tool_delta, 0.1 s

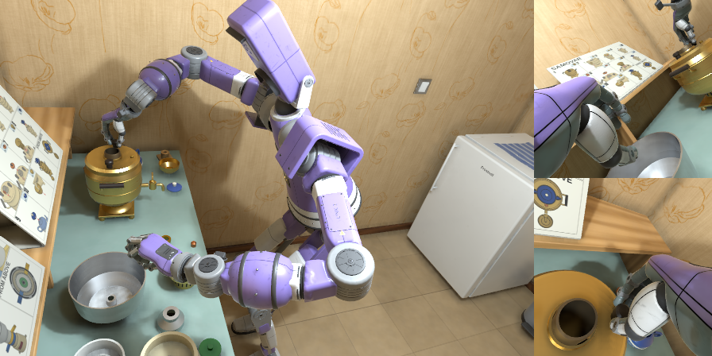R -405 664 1076, 0 100 -1, -90 1 43, 17, tips 16 31 124, 24 61 125, 7 64 125, -10 43 56. L -197 708 630, -58 77 28, 69 64 -34, 34, tips 15 -23 124, 24 -71 125, 6 -71 125, -10 -40 66. Base. Camera 909, 9 56 83, 99 -16 0

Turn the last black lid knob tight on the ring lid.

R499501500499500556485t501515496i499492498m499492497r500500500 L500500500500500500499t500500500i500500500m500499500r500500500 B500500500
